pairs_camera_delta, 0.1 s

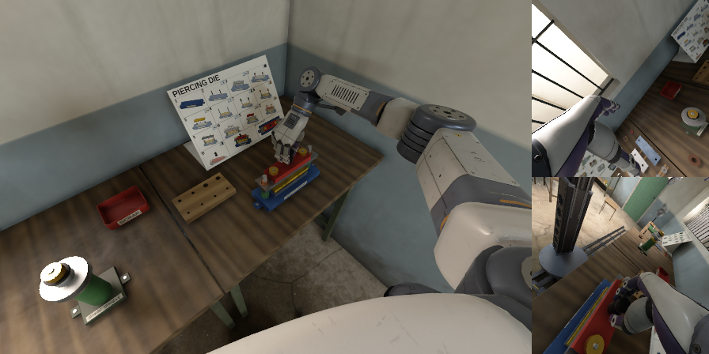R 72 -65 723, 0 63 77, -67 57 -47, 22, tips 15 27 125, 24 64 126, 6 64 126, -10 40 66, -21 39 60. L -590 61 127, 0 63 77, 35 72 -60, 96, tips 15 12 123, 21 -106 124, 4 -106 125, -13 -107 122, -28 -104 102. Base. Head -20 51. Camera 1517, 0 -63 -77

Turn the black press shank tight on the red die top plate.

R: rotation rx=+0.0 ry=+6.4 rz=+7.7 grip=-16 thumb thumb_x=+1 thumb_y=+13 thumb_z=-4 index index_x=-1 index_y=-5 index_z=-2 middle middle_x=+0 middle_y=-5 middle_z=-3 ring ring_x=+0 ring_y=+0 ring_z=-3 little little_x=+0 little_y=+0 little_z=-3 | L: position x=+0 y=+0 z=+0 | base forward=+0 left=+0 turn_left=+0.0
